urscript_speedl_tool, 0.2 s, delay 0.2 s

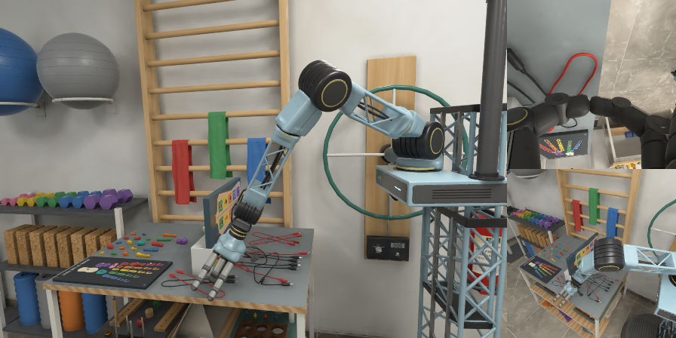R -153 537 1032, -46 89 -2, -23 -14 -96, 0, tips 0 -14 158, 30 113 167, 0 6 160, -30 114 166. Camera 1394, -1 15 99, 100 4 0

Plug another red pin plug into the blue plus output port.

speedl(in_tool([0.047, -0.018, 0.102, 0.00, 0.00, 0.00]), a=5)
rq_move(255)
set_thumb([0.000, 0.000, 0.000])
set_index([0.000, 0.000, 0.000])
set_middle([0.000, 0.000, 0.000])
set_ring([0.000, 0.000, 0.000])
